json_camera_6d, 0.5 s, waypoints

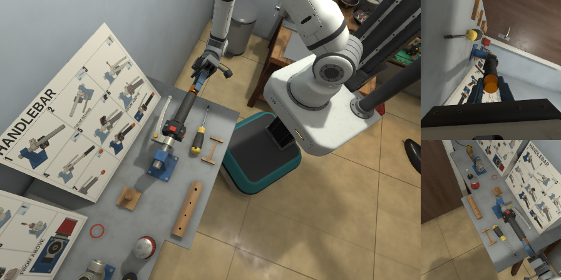R -54 -170 771, -36 84 -40, 52 -18 -84, 30. Camera 745, 13 -38 -92
{"arm": {"position": [-0.054, -0.170, 0.771], "rotation": [0.777, 0.506, 0.373, 0.518, -0.179, -0.836], "gripper": 0.030}}

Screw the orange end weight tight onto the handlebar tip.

{"arm": {"position": [-0.054, -0.170, 0.772], "rotation": [0.894, 0.191, -0.404, -0.268, -0.494, -0.827], "gripper": 0.024}}
